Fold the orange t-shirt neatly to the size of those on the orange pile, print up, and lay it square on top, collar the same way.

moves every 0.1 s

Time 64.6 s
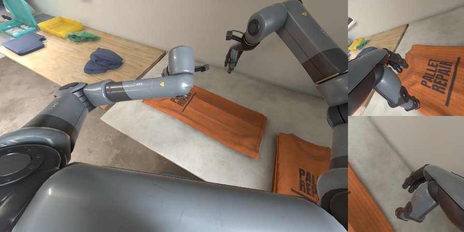C558 R571589373497599486522514597047t516515623i526578625m506579625r485578621e608556279 L502598350500600500531501405076t517500624i528407625m506407625r483407621e422573312 E508558

R501500499 L521500499500504500500 B500500522
R501500499 L520499498500504500500 B500500522
R502500499500501500500 L520500498500504499500 B500500521
R502500499 L519500498500504499500 B500500520
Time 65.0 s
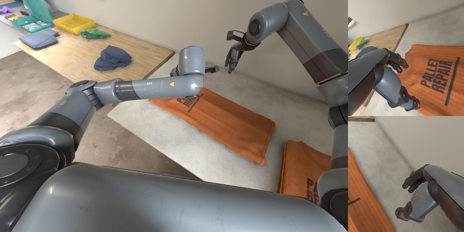C558 R572589372497599486522514597047t516515623i526578625m506579625r485578621e608556277 L512598349500600500524500403076t517500624i528407625m506407625r483407621e430573314 E508558

R502500499 L519500498500505500500 B500500518
R503500499 L518500497500504500500 B500500517
R504500498 L517500497500504500500 B500500516
R503500498500501500500 L515499497500504500500e510496503 B500500515
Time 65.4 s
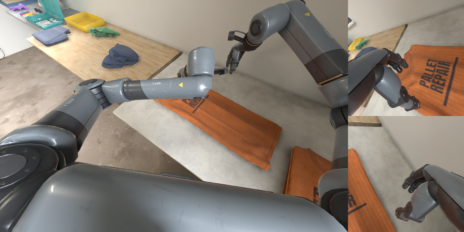C558 R573589372497599486522514596047t516515623i526578625m506579625r485578621e609556277 L520598348500600500518500402076t517500624i528407625m506407625r483407621e436572316 E508558

R503499498 L514500497500503500500e509495503 B500500513
R504500498500501500500 L513500498501503499500 B500500511
R504500498 L512500498 B500500510
R504500498 L511500498500502500500 B500500508
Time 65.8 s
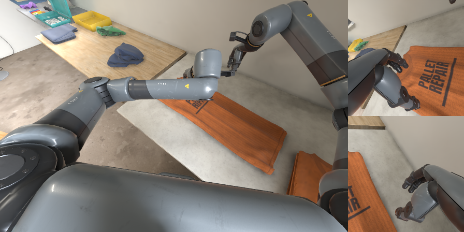C558 R574589371497599486524514596047t516515623i526578625m506579625r485578621e610556276 L525599347500600501513501401076t517500624i528407625m506407625r483407621e440571316 E508558

R504500498500501500500 L509500498500502500500 B500500507
R504500498 L508499498500502500500 B500500505
R504499498 L506499498
R504499498500501500500 L504500498500501500500 B500500501
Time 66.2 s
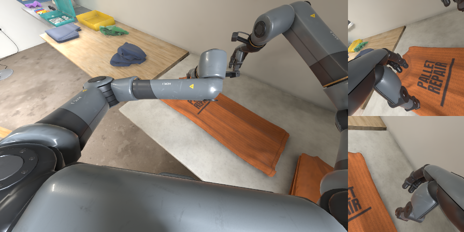C558 R576589370497599486525514596047t516515623i526578625m506579625r485578621e611556274 L529599346500600500511500401076t517500624i528407625m506407625r483407621e443571317 E508558

R504500498 L504500499
R503500498 L503500499500501500500
R503499499 L502500499
hold
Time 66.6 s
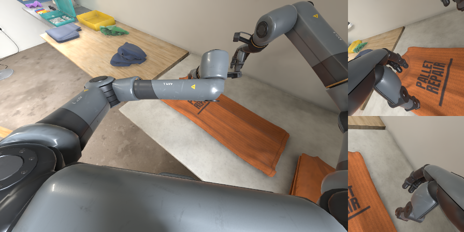C558 R577589369497599486525514596047t516515623i526578625m506579625r485578621e612555273 L530599345500600500510500400076t517500624i528407625m506407625r483407621e443571317 E508558

R500500500
hold
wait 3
R498500500500500501500
R495500499500501503500
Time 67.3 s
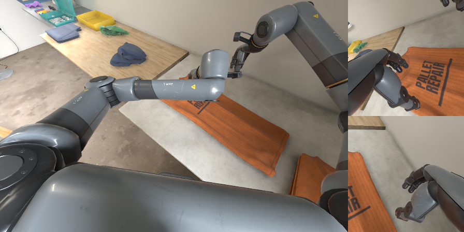C558 R577589369496599486525514596047t516515623i526578625m506579625r485578621e612556274 L530599345500600500510500400076t517500624i528407625m506407625r483407621e444571317 E508558

R491501498500501506500
R487501498499502510500e500501500
R484501498498503513500e501499499
R480499497498504515500e501502498
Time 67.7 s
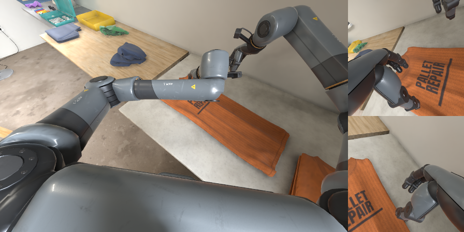C558 R570589369480597486526519595047t516515623i526578625m506579625r485578621e612556273 L530599345500600500510500400076t517500624i528407625m506407625r483407621e444571317 E508558

R476498497498504518500e501503498
R474496496497505521500e501504498
R473493496496507524500e501504498
R471489497495509527500e501506497
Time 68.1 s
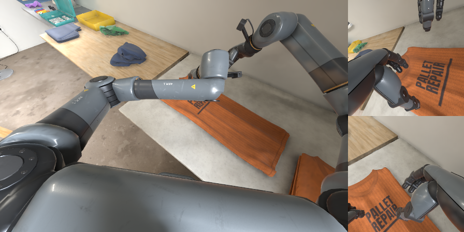C558 R558587367449585486526532591047t516515623i526578625m506579625r485578621e612558272 L530599345500600500510500400076t517500624i528407625m506407625r483407621e444571317 E508558

R472485498493510529500e501506497
R474481499491512531500e501506497
R476476501489513533500e501507496
R480472503487514535500e501507496
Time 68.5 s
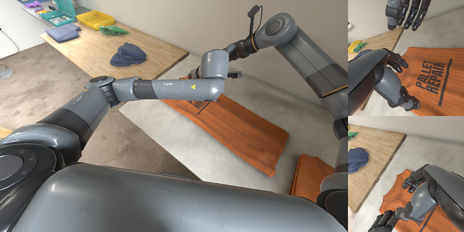C558 R545577368414550490522554581047t516515623i526578625m506579625r485578621e612560271 L530599345500600500510500400076t517500624i528407625m506407625r483407621e444571317 E508558

R486469506485516537500e502507495
R494466510482517539500e502507495
R502466514479518541500e501508496
R510467517478518541500e502509493
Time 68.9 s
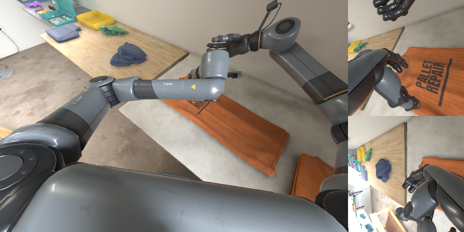C558 R543562373400500506504578563047t516515623i526578625m506579625r485578621e613563269 L530599345500600500510500400076t517500624i528407625m506407625r483407621e444571317 E508558

R516471516479516541500e503510491
R518478510482513540500e505512487
R519487505485512537500e506516482
R522497502486512534500e507516479
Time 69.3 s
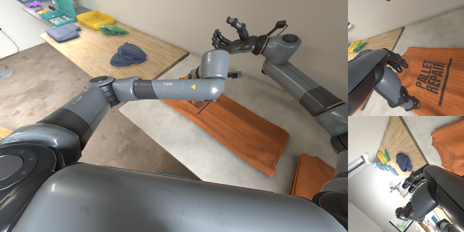C558 R552550379424446536462582543047t516515623i526578625m506579625r485578621e615568264 L530599345500600500510500400076t517500624i528407625m506407625r483407621e444571317 E508558

R527507502484513533500e507516477
R530518503481513531500e506516476
R531530504478514530500e505515476
R529542502475514528500e505512476
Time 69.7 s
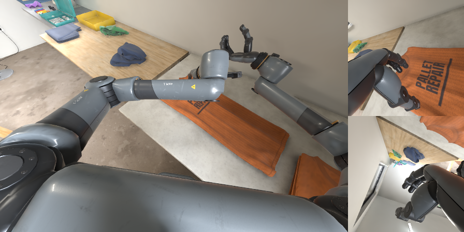C558 R566560381463434566434568532047t516515623i526578625m506579625r485578621e617574254 L530599345500600500510500400076t517500624i528407625m506407625r483407621e443571317 E508558

R526552499471513526500e505510476
R524544500469513525500e505505480
R522509507469514524500e506493492
R518469512473513522500
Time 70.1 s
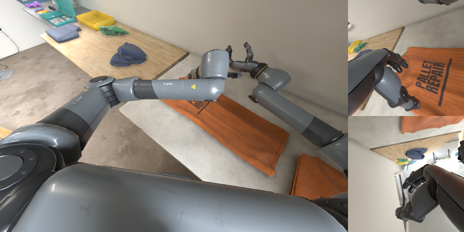C558 R578571383500462592417551521047t516515623i526578625m506579625r485578621e619575247 L530599345500600500510500400076t517500624i528407625m506407625r483407621e443571317 E508558

R513449510476512521500
R510450503477512521500
R513469497474513523500e504478506
R519502491468515527500e503486501
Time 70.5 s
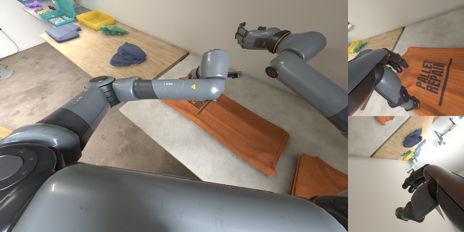C558 R585556384526502597407528524047t516515623i526578625m506579625r485578621e622564250 L530598345500600500510500400076t517500624i528407625m506407625r483407621e444571317 E508558

R521532485462516531500e502492499
R519547480460517532500
R512550475460517531500
R504549473462516528500
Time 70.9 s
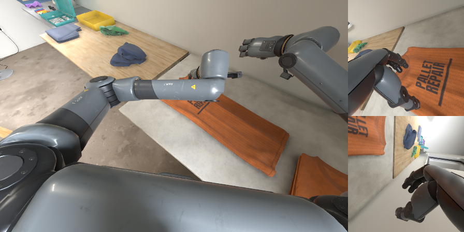C558 R591578373531565569409500541047t516515623i526578625m506579625r485578621e623562248 L530599345500600500510500400076t517500624i528407625m506407625r483407621e443571317 E508558

R497546474465515525500
R492542477469514522500
R489537479472512519500
R488532481475511515500
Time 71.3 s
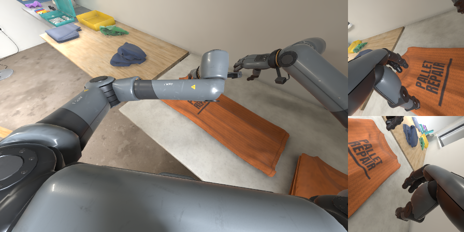C558 R588595363516593533419494558047t516515623i526578625m506579625r485578621e622564250 L530599345500600500510500400076t517500624i528407625m506407625r483407621e444571317 E508558

R489526483479509512500
R490520486482508510500
R492515489486506507500
R494511491490504505500
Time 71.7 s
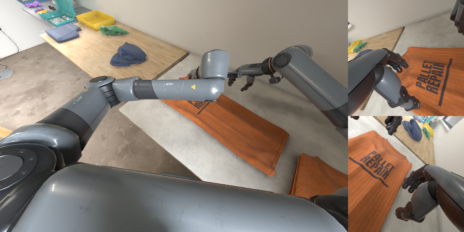C558 R583605356503600506427498569047t516515623i526578625m506579625r485578621e620566252 L530599345500600500510500400076t517500624i528407625m506407625r483407621e444571317 E508558

R496506494494502503500
R499502497497501501500
hold
hold
hold
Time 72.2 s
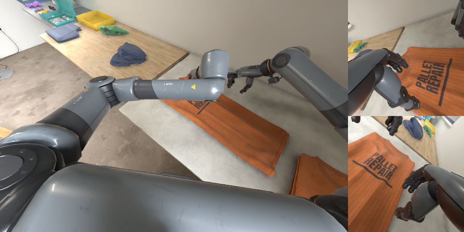C558 R582606354500600500429500570047t516515623i526578625m506579625r485578621e620566253 L530599345500600500510500400076t517500624i528407625m506407625r483407621e444571317 E508558

E490501
E465501
E434500
E413500
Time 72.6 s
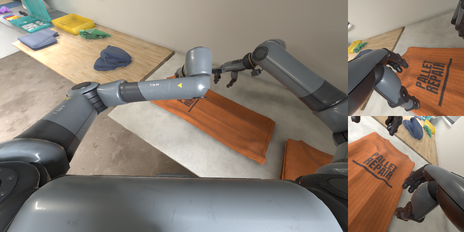C558 R560606366500600500418500557047t516515623i526578625m506579625r485578621e615566273 L510599349500600500526500403076t517500624i528407625m506407625r483407621e430571307 E498558

E412500
E433500
R499500500
hold
